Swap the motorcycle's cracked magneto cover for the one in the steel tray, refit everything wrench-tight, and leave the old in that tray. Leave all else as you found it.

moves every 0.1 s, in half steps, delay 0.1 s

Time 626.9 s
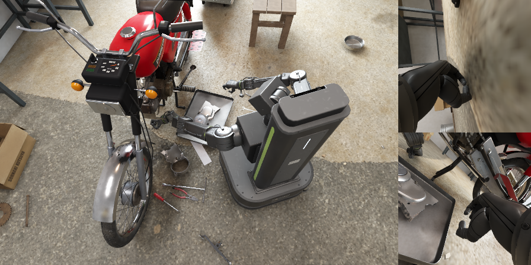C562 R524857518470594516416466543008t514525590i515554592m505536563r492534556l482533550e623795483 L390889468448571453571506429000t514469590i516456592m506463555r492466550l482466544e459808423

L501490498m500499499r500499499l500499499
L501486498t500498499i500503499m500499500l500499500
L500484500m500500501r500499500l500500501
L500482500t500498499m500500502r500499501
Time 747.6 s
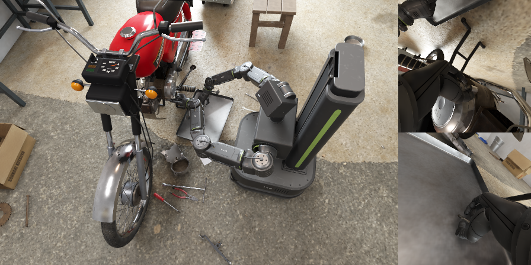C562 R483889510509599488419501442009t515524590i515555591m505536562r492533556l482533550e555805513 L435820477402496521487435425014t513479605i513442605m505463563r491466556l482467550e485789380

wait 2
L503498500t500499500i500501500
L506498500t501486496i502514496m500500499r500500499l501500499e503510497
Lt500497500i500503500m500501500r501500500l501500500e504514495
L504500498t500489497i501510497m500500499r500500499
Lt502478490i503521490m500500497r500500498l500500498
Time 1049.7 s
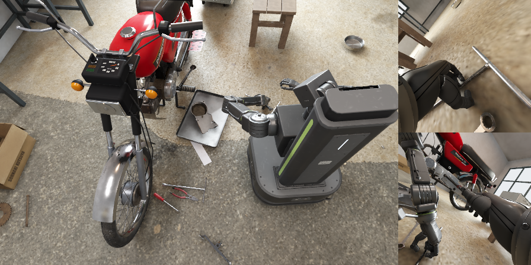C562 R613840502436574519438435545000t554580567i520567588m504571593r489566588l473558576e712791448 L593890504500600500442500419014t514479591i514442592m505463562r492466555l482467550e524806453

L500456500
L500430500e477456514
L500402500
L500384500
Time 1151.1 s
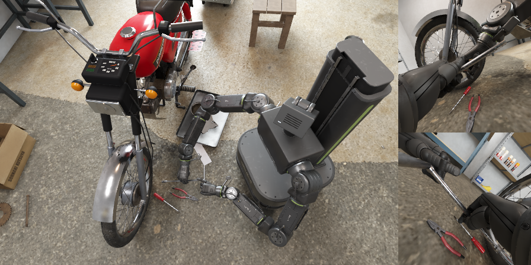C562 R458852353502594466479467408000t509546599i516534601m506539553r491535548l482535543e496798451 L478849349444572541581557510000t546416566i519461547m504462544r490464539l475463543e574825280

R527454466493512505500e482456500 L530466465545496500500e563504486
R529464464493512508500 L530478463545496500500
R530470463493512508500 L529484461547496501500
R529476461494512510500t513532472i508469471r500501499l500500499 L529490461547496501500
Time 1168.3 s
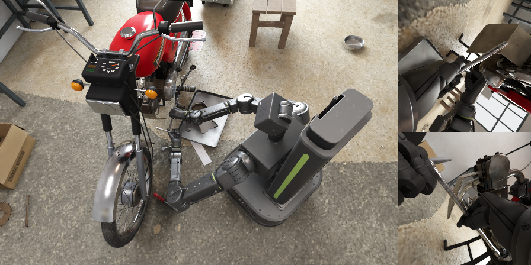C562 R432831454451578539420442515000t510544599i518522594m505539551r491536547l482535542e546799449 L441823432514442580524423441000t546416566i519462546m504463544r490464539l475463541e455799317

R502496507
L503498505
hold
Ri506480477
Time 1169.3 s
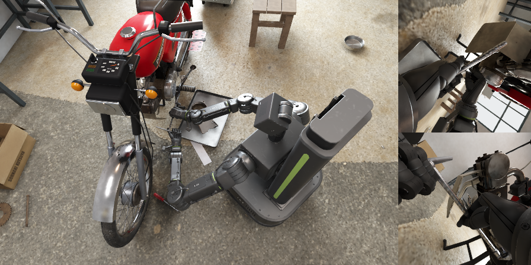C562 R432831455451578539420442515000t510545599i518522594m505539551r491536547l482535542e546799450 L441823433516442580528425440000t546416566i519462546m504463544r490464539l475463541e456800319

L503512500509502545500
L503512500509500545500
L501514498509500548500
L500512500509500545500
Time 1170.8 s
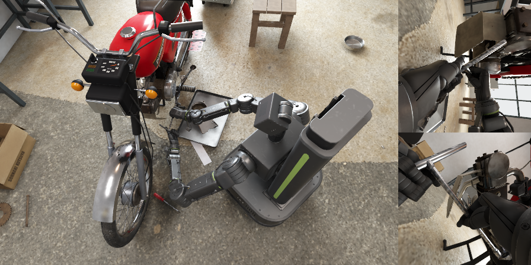C562 R432832455450578539420441515000t511544599i518523595m505538549r491536547l482535542e546799450 L442828433546452575561456434000t546416566i519462546m504463544r490464539l475464541e457805323

R501496498t505504499i500499500m500500503 Li500473541m500473547r500480546l498480534
Rt505503500i500500501 Lt506503501i502466535m500464540r499470540l498477528
Rt505503499i500501500 Li502473517m500469521l498481513
R503498500500498500500t506502500i500501500r500499501 Lr499482507l498492503
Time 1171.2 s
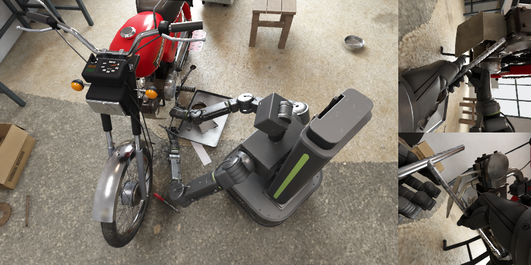C562 R433831455450578539420442515000t510540602i517526598m505539550r491537546l481536542e546799450 L442828433546452575560455434000t551418567i520444585m504445588r490452582l475451573e457805323

Ri500502501 Lm500495501l499497501
Rt506503499i499506504
Ri499507504 Ll500499500
R500496500t507502500i499505503
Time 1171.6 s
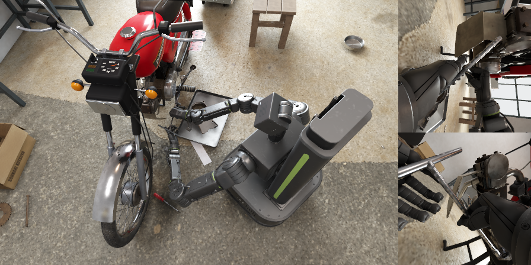C562 R433831455450578539420442514000t508539602i517527598m505539551r492536547l481536542e547799450 L442828433546452574560455434000t554419567i520432588m504430593r489435589l473443577e457805323

Rt507501501
R500496500t507500501
hold
hold
L490508496
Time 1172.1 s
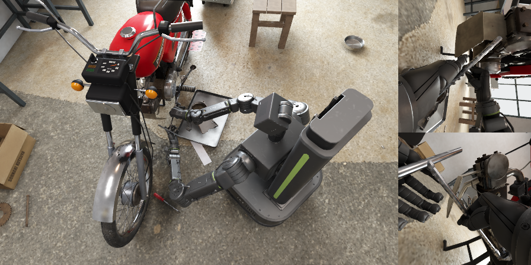C562 R433831455450578539420442514000t508539602i516529600m505539550r492536547l481536542e547799450 L442828433546452574560455434000t554419567i520432588m504430593r489435589l474442577e457805323

L477520493
L460534476499498502500
L452542461498498506500
L461530447490494515500
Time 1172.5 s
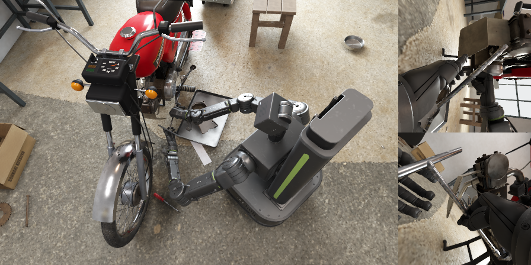C562 R433831455450578539420442514000t508539602i516529600m505539550r492536547l481536542e547799450 L438832431546452575561456434000t554419567i520432588m504430593r489435589l474442577e457805325

L476510445483490525500
L492490448478488531500
L501480453477486533500
L504478456477486533500
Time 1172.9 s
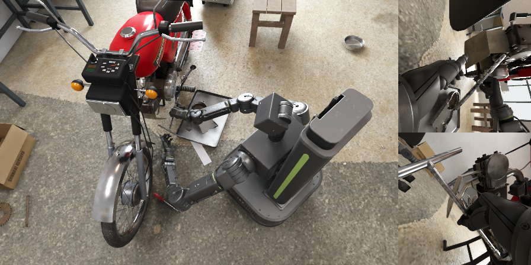C562 R433831455450578539420442514000t508539602i516529600m505539550r492536547l481536542e547799450 L434834422547466581570459442000t554419567i520432588m504430593r489435589l474442577e457802318

L506478457478486534500
Ri500502501 L505480464482490530500
L505484473486492522500
L503490484491496513500
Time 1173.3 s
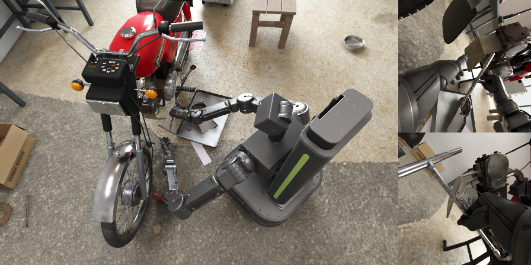C562 R433831455450578539420442514000t508538602i516529600m505539550r492536547l481536542e547799450 L434832416545485588581466453000t554419567i520432588m504430593r489435589l474442577e458795308

hold
hold
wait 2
Lt500499499i500495503m500497502r500499500
Lt498497498i501476507m500483507r500491505l499497502
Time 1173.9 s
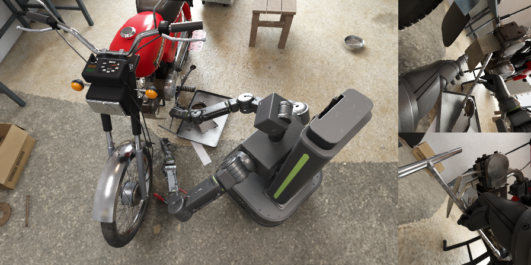C562 R433831455450578539420442514000t508538602i516530600m505539551r492536547l481536542e547799450 L435831414545490589583468455000t554419567i520432588m504430593r489435589l474442577e458793305

Lt496495497i502459501m500463505r499473508l498486506
Lt493494496i502457491m500455497r497457500l496470505
Li502472487m500463489r497458491l495464497
Lt496498499i501487490m500480489r498473488l496472491
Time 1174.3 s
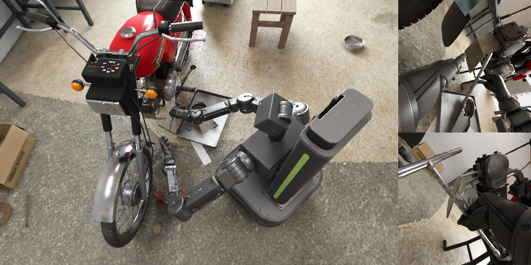C562 R433831455450578539420442514000t508538602i516530600m505539551r492536547l481536542e547799450 L435831414545490589583468454009t550415564i522393591m504394600r488408597l471428583e458793305

Li500498498m500491493l498487493
Rt506502500i501501500 Lt500502503i500504504m500503502l499496497
Rt505502500i502501500 Lt499507509i501510510m500542518r501521513l500505504
Ri501500500 Lt494513513i502520515m500583500r504566511l505537513
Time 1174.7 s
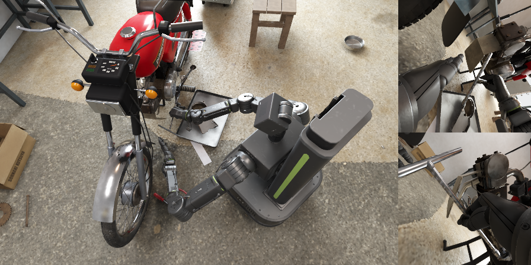C562 R433831455450578539420442514000t508538602i516530601m505539551r492536547l481536542e547799450 L435831414545490589583468454022t546413563i522382584m504374589r486381585l468400575e458793305

Rt505502500 Lt486517513i502522515m500582465r506585478l512565494
Rt504501500i501500500 Lt484514508m501550451r505562454l513560468
Lt487507503r502524453l512530458
Rt503501500 Lt494504500i500503501l505505473
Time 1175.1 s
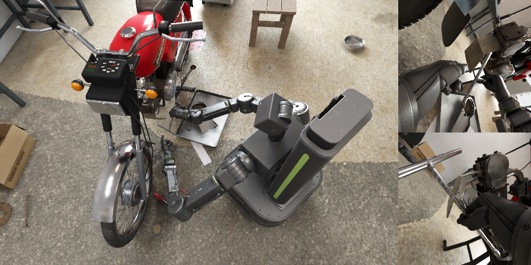C562 R433831455450578539420442514000t509538603i517531601m505539552r492536547l481536542e547799450 L435831414545490589583468454000t536427577i525402599m504462579r490460585l471454582e458793305

Ri501500500 Lt499502500m500500494l501500493
L503498505t500503501m500499496l500500498
Rt504501500 L509502532t500502501
R503496500i500499500 L517504560t500501501
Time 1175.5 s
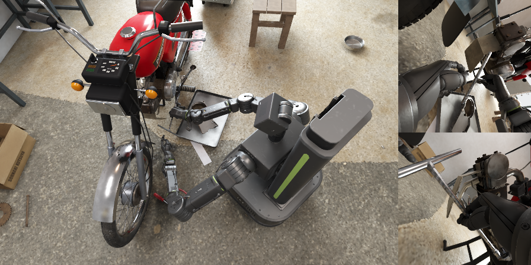C562 R433831455450578539420442514000t509538602i517531601m505539552r492536547l481536542e547799450 L435831414545490589583468454000t528433578i525408602m505467556r491469549l482469547e458794305

L512490556
Rt505501500 L505468534
L499442510t499500500
L504430501
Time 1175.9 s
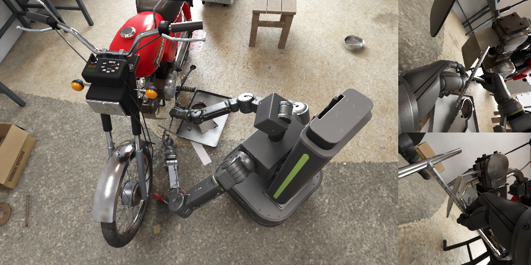C562 R433831455450578539420442514000t509538603i518532602m505538552r492536547l481536542e547799450 L436830423545489589583468454000t528434580i525408602m505466554r491469549l481469546e458798310

Ri498498499 L521428497
L541438493
L562458490500500500500
Rt507505500i500496498 L574478488i500502501
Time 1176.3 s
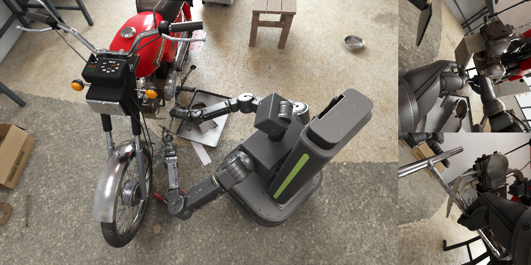C562 R433831455450578539420442514000t508537603i516532602m505538551r492536547l481536542e547799450 L439819422545490589583467455000t527434580i524406601m505466554r491469549l481469546e459794305

Rt506508498i500500499 L574508485
L564530484i500503502
L546552490i500504502
L527566497
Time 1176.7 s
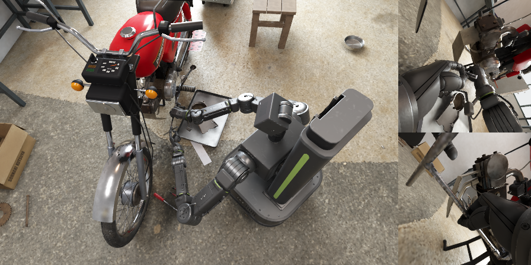C562 R433831455450578539420442514000t507536603i516532601m505539551r492536547l481536542e547799451 L450819420545490589583467455000t527434580i525406601m505466554r491469549l481469546e468805300

L500570503i499501500
R500494500 L475566505i498501500
L451550508
L435530510
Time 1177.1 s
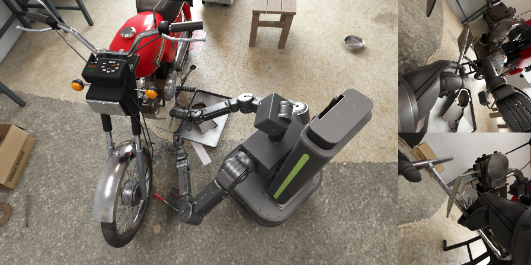C562 R433831455450578539420442514000t507537603i516532601m505538552r492536547l481536542e547799450 L453829420545490589583468455000t527434580i525409603m505466554r491469549l481469546e468807302

L434508511
R503496500 L440488511i500498499
L454478507i500497499
L465472507
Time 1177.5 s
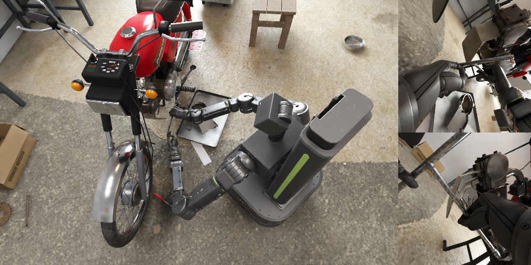C562 R433831455450578539420442514000t507538603i516533601m505538552r492536547l481536542e547799450 L442834422545489589583468454000t527434580i523410603m505466554r491469549l481469546e461801308

L478474504i501497499
L486476504i501498499
hold
hold
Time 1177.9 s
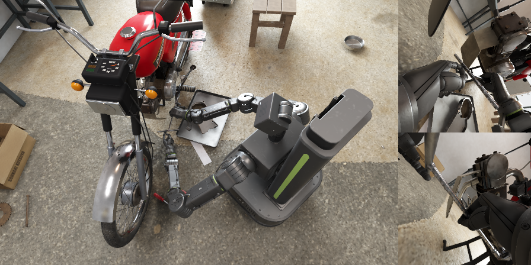C562 R433831455450578539420442514000t507538603i516533601m505538552r492536547l481536542e547799451 L437830423545490589583467455000t527434580i523408602m505466554r491469549l481469546e458798309

hold
Li501499500
Ri500498499 Li501500500
hold
L500494500i501501500
L500490500
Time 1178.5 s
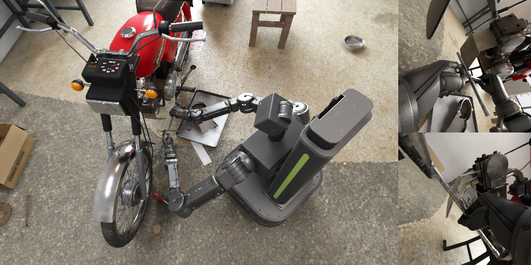C562 R433831455450578539420442514000t507538603i516532601m505538552r492536547l481536542e547799451 L436829423545490589583467455000t527434580i524407602m505466554r491469549l481469546e458798309

L499486502
L499484502
L497482500
L497482500
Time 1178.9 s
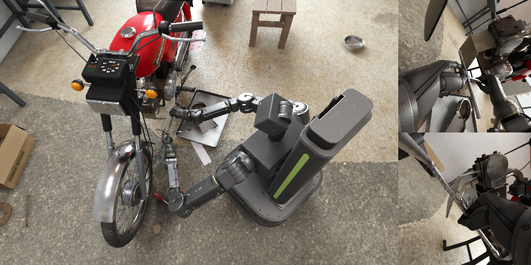C562 R433831455450578539420442514000t507538603i516532601m505538552r492536547l481536542e547799451 L436828423545490589583467455000t527434580i524407601m505466554r491469549l481469546e458797309

L499482502
L502484501i502501501
L503484500
Rt506506499 L503484500
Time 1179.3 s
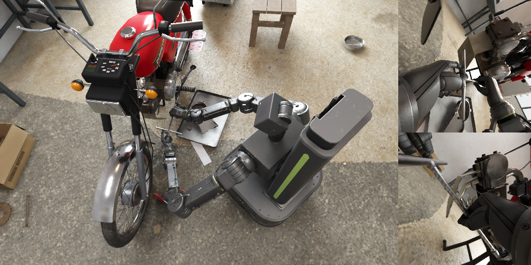C562 R433831455450578539420442514000t507538603i516532601m505538552r492536547l481536542e547799451 L436825423545490589583467455000t527434580i525407602m505466554r491469549l481469546e457796309

L503482500
L503482500i500499500
L506484500
Rt507506498 L508484499
